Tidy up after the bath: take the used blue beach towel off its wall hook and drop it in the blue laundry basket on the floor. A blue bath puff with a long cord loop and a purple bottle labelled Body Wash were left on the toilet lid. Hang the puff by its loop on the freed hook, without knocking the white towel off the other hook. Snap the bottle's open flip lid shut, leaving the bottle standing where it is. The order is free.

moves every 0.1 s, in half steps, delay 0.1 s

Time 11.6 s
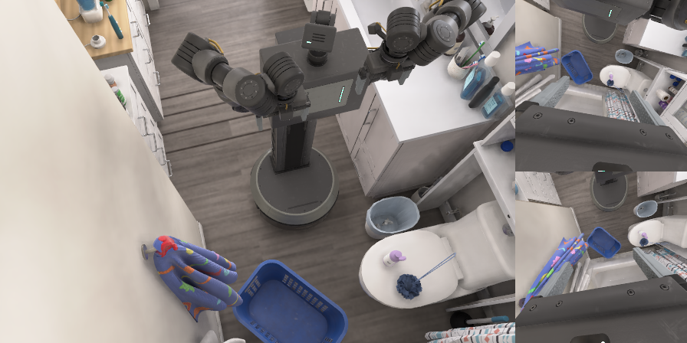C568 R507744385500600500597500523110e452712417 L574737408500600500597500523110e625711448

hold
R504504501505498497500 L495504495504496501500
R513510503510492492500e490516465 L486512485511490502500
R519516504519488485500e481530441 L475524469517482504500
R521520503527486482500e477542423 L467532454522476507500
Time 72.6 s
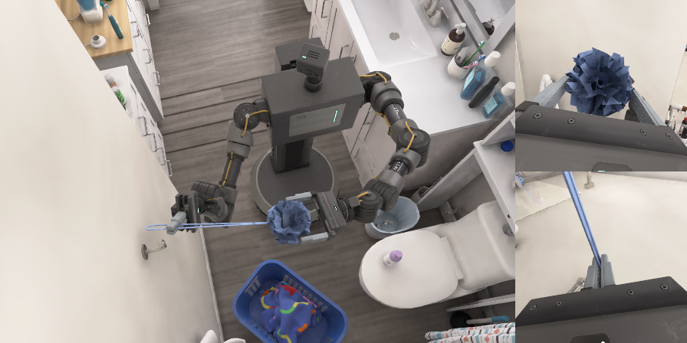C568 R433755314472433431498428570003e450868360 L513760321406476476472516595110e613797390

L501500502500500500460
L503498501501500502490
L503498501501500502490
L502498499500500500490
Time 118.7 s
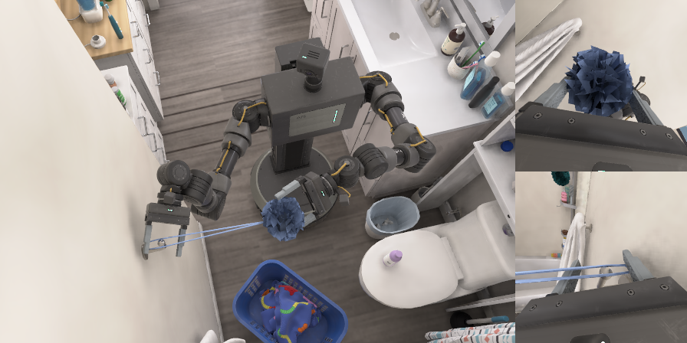C568 R427767301490518402411454501075e446828356 L508771329417499444461430559103e616803388

R503500501
hold
hold
R500500500
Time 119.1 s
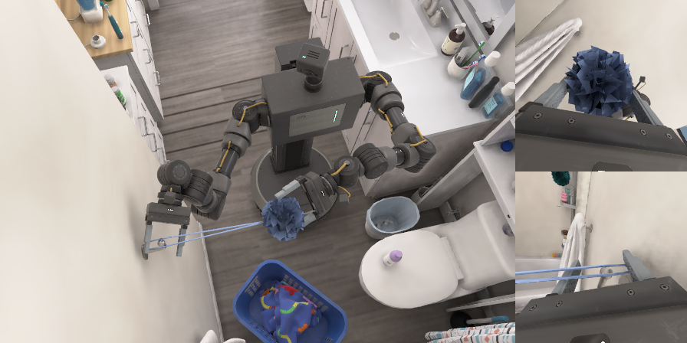C568 R427767301490518402411454501075e446828356 L508771329417499444461430559103e616803388

R504504500499500492500 L498502501
R506508500498500484500 L497506499
R506512500501500480500 L497508499502500499500
R506518500504500481500 L497510497
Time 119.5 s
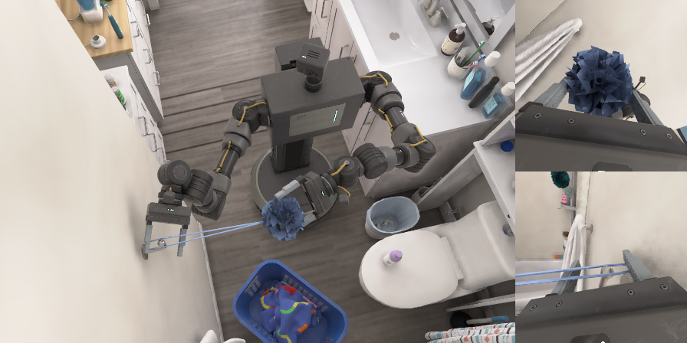C568 R427767301490518402409458501077e446828356 L508771329418498443461430559103e616803388

R504522499505502481500 L499510492503502497500
R504526499507504478500 L501512480501504497500
R503526497504514477500 L508512448499514496500
R502526495499524475500 L513512418496524495500
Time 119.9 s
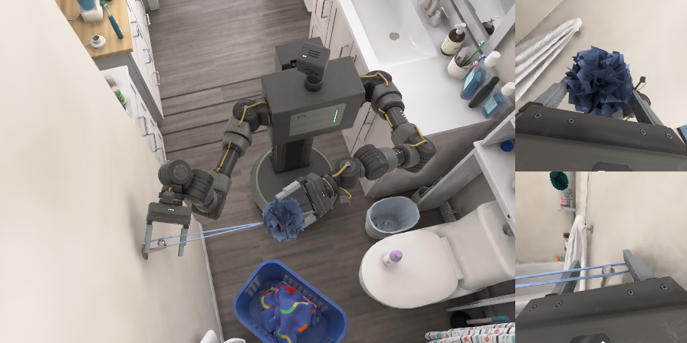C568 R428767301490518402408460503078e446828356 L508772328417498445461430560103e616803388

R502528493497528475507 L512512409494526496500
R503530492496524474500 L507508420494520496500
R499532492498518473500 L498506439496514495500e424470508
R497502499503494501514 L495502515502494499500e519506499
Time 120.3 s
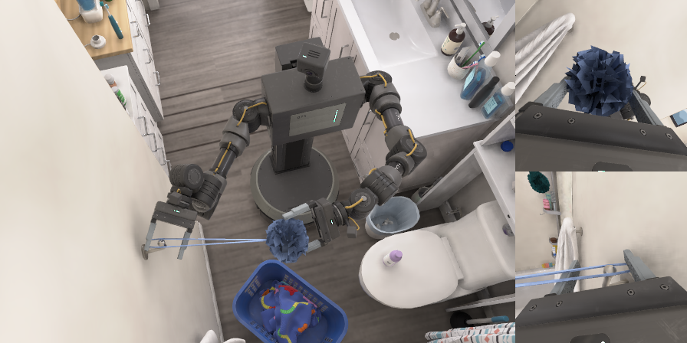C568 R427767301472512405410462522079e439832359 L511772311407496463475434571103e603803387

R499502498504488500500 L494502534504488500500e550516496
R493498498502496493486
R494502500500502489500 L496498501
hold
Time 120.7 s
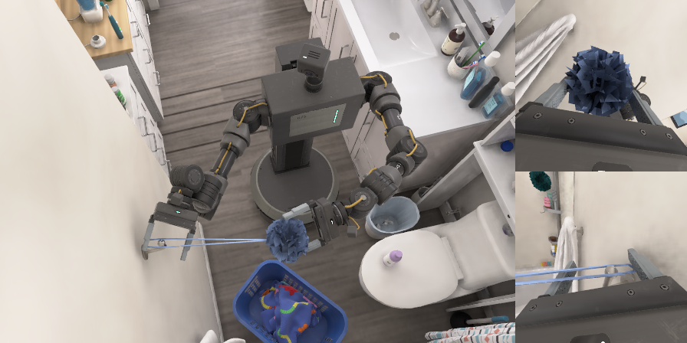C568 R427767300475513404410459518087e441832358 L511773314409496459472433569103e610805387

hold
hold
hold
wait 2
R500504500511494539500
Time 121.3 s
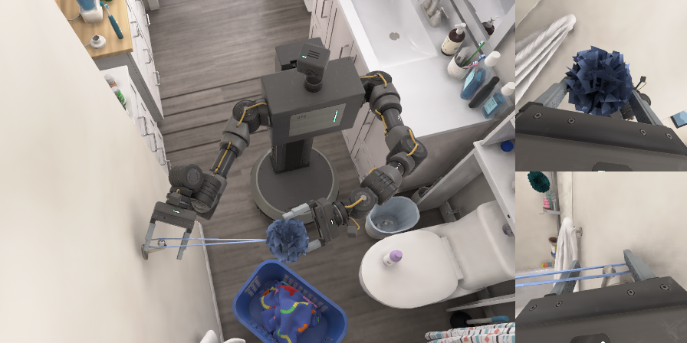C568 R427767300475513404410460518079e441831358 L511772314409496459472433569103e610805387

R505504502519490576500
R525502514516490575500
R544500524510494554500
R536500520514492563500
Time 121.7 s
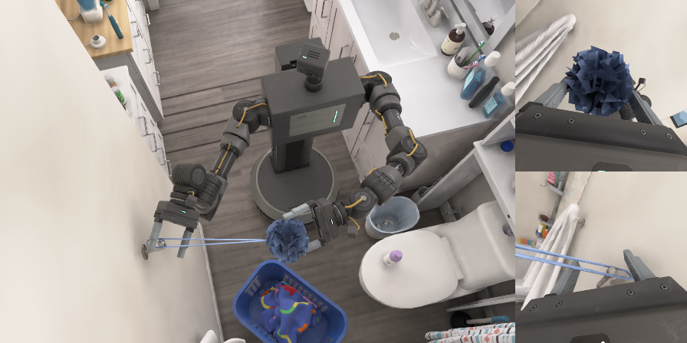C568 R430767302475513404434425507079e441833358 L511773314409496459472433569103e610805386

R514500509521488586460
R501500502526486599460
R499502498524488596460
R502500499516492563473
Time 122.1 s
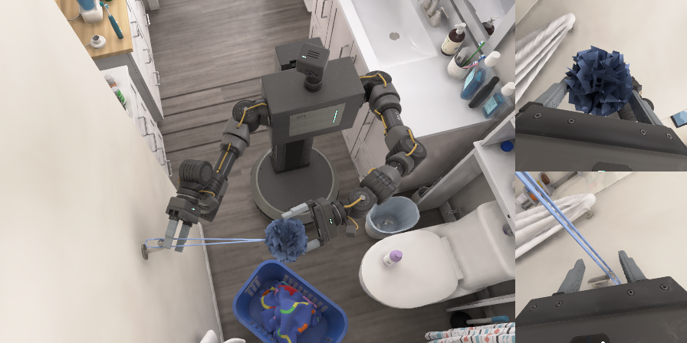C568 R433767304475513404488401490054e442835357 L510773314409496459472433569103e609805386

R503500501506496526500
hold
R499500503500500500485
hold
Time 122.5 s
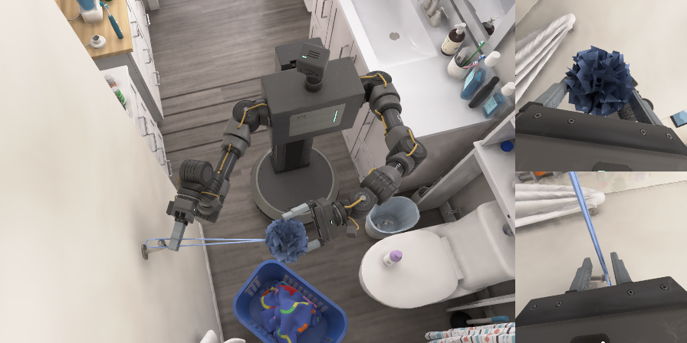C568 R433767304475512404508401485021e444836357 L511773314409496459472433569103e610805386

hold
hold
R500498500500500500480
hold
hold
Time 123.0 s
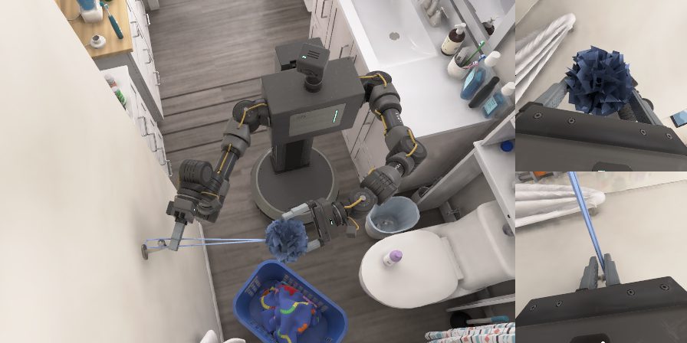C568 R433767304475512404508401485003e444836357 L511773314409496459472433569103e609805386

R501506502
L500500500
hold
hold
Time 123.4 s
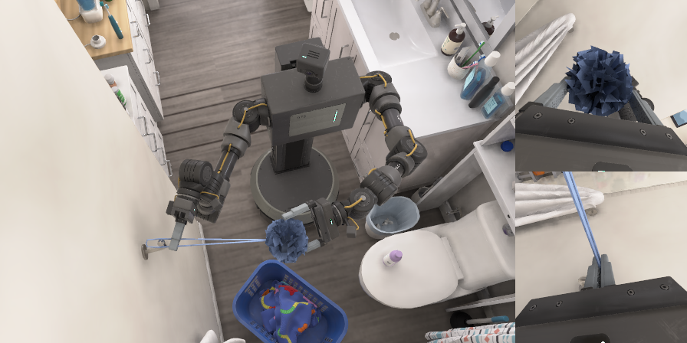C568 R433767304475512404508401486003e444836357 L511773314409496459472433569103e610805386

R500512500504502494500 L498494494501502497500
R499520498507502491500 L496490491
R497530499510500492500 L493492492501502497500
R496536500510498492500 L486496497
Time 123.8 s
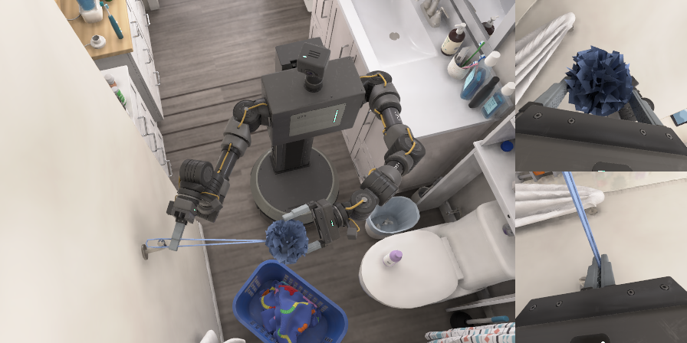C568 R433767304474513404506401485003e443836357 L511772313408498460472433569103e607803387

R491540499510496492500 L477498502
R487542501510490492500 L469498514500496500500
R488540502508480493500 L461500543497486499500
R483506496499500498500 L486504491500502500500
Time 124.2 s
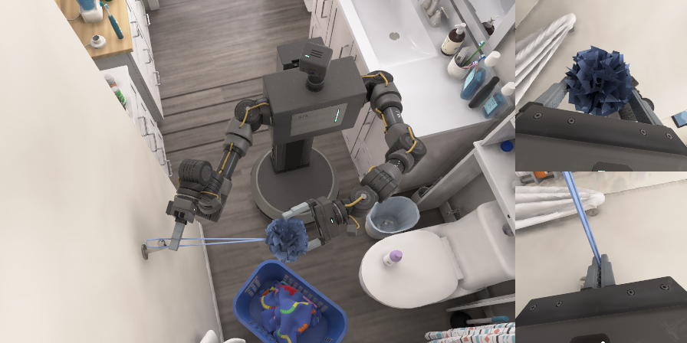C568 R433767304477513404506401485003e444836356 L511771315409498458470433568103e607802387

hold
hold
L491498499501498497500
L496498501
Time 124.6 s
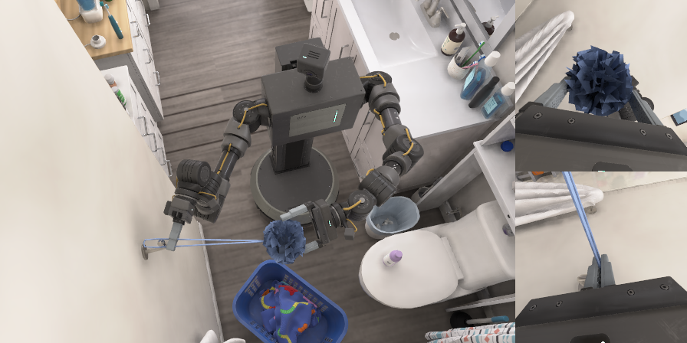C568 R432766304474512404507401486003e444836357 L509772313408498461472434569103e606803387

R497510499503500497500 L496502500502498499500
R499506498503498501500 L498514501500496504500
R504504499500496506500 L499524509499492509500
R506504500503492514500 L496544523502488516500
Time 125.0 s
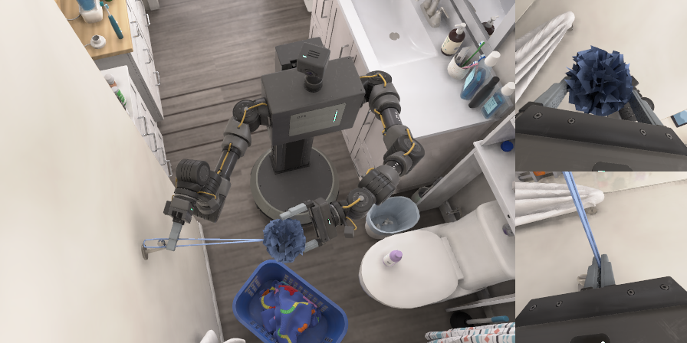C568 R432767304476512404509401485003e444836357 L509773314409496459472433569103e607804387

R511506500505490519500 L495562532504488522500
R511510500506490521500 L491568533506488521500
R509510501505490518500 L488560530505490518500
R502508499504494509500 L488538520504494509500
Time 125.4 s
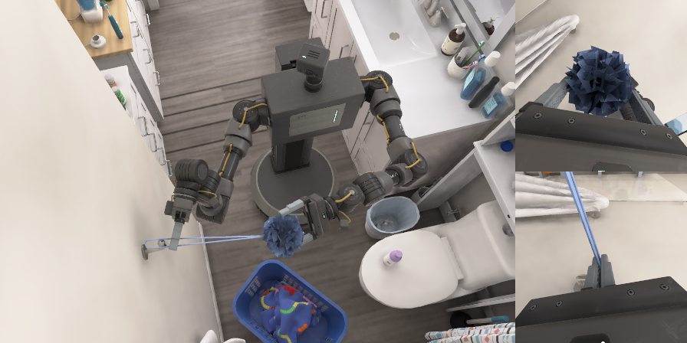C568 R433767304481512403524404483003e448837355 L508784321414484451477428565103e616822383

hold
R497504499 L496504500
hold
hold
R497506497 L496506500500500500500
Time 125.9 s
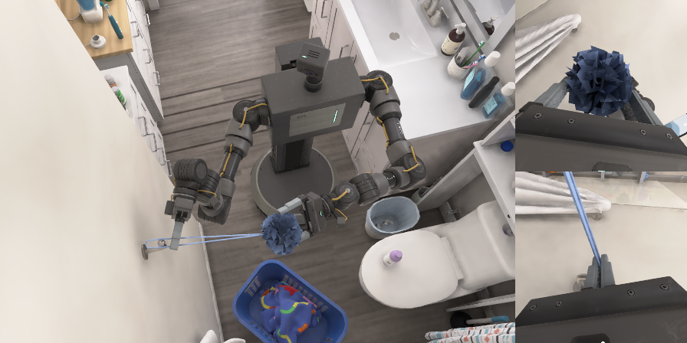C568 R433768304482513402527405483003e450837355 L507787323415482450478426564103e616829382

R495514498501498497500 L493510498500498500500
R490520497503498497500 L490510497
R489526498507498495500 L488506496
R485530499509496495500 L480502499
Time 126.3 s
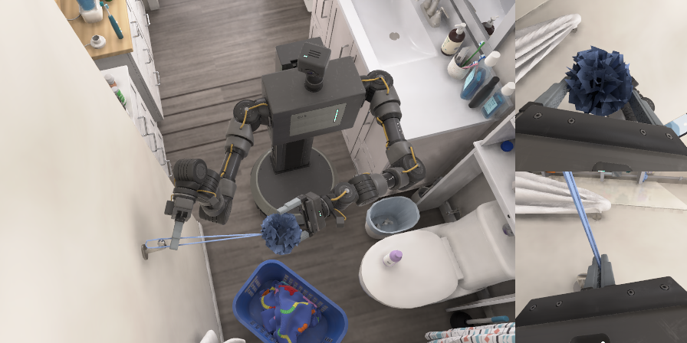C568 R433768305483512402528405484003e450838355 L507788323416481450479426564103e616830382

R480534499509494495500 L472500505499498498500
R477532502508486493500 L459498527499490498500
R478532504508476493500 L448498554499480498500
R476530505506470493500 L438498571500474496500
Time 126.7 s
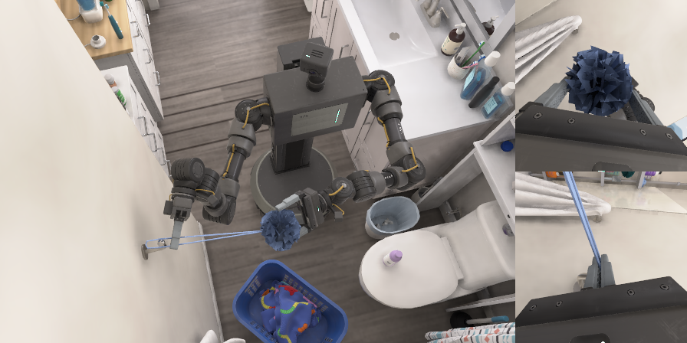C568 R434769305488512401529405485003e452838354 L506788327419480445475426562103e615830382

R474528504506468493500 L432498574500474496500
R477526502504478494500 L448498548499482496500
R485524499 L476500511497492497500
R488524496500508494500 L502502467494506496500
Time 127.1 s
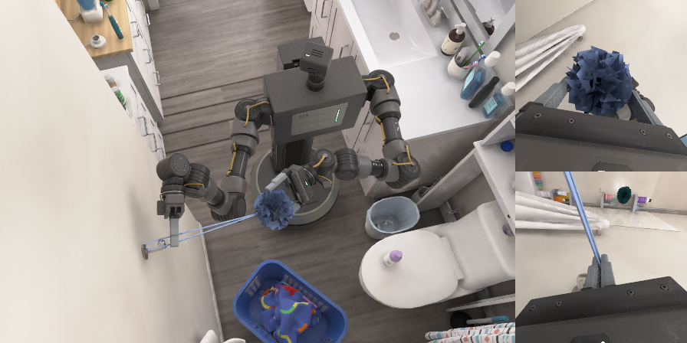C568 R434769307507512401531405490003e461831352 L501788341430481431464426557103e609827381

R488524492495518493500 L518502431489518494500
R489524487492524490500 L524502411485522495500
R490526487492524490500 L525502409485520495500
R483530489496514491500 L500500438488516496500
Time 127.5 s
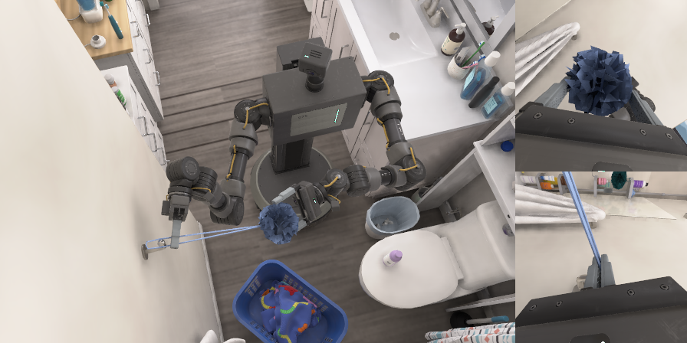C568 R434768305493504400527404494003e460837352 L506789328421477444471432568103e615831381

R474532493501504491500 L468496478494508496500
R468532495505488492500 L445496524499494496500
R467532498503476492500 L434498556499482496500e476482499
R465530499503470492500 L423502573499476496500
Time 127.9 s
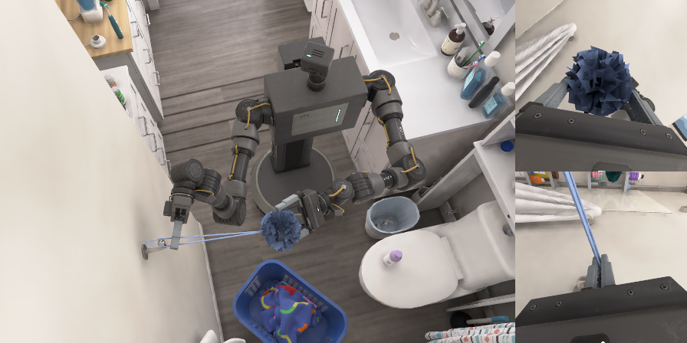C568 R434768305492501400526403497003e460841352 L506788327420476445471435570103e614831381

R466530494502470493500 L420500570498476494500
R472528494502480493500 L440502545498482494500
R484524493502492495500 L476502511499492496500
R489524489500508494500 L506504466495506498500
